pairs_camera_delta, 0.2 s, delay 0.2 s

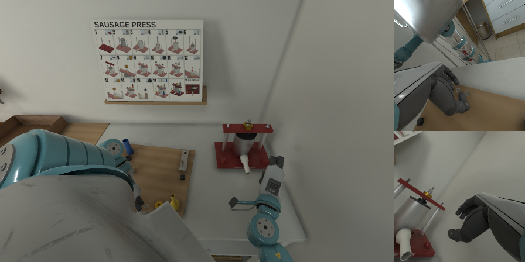R 253 127 556, 34 -12 93, 37 -90 -25, 40, tips 15 19 124, 21 74 125, 4 74 125. L -226 264 587, 0 74 67, -68 -49 54, 13, tips 17 -27 106, 18 -67 108, 6 -43 74. Base. Head 47 42. Camera 626, 0 -74 -67

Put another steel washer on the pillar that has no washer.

R: position x=+0 y=+0 z=+0 grip=+1 thumb thumb_x=+0 thumb_y=+0 thumb_z=+0 middle middle_x=+0 middle_y=+0 middle_z=+0 | L: position x=+0 y=+9 z=+8 rotation rx=+0.0 ry=-0.1 rz=+0.2 grip=+1 thumb thumb_x=+0 thumb_y=+0 thumb_z=+0 index index_x=+0 index_y=+0 index_z=+0 middle middle_x=+0 middle_y=+0 middle_z=+0 | base forward=+0 left=+0 turn_left=+0.0
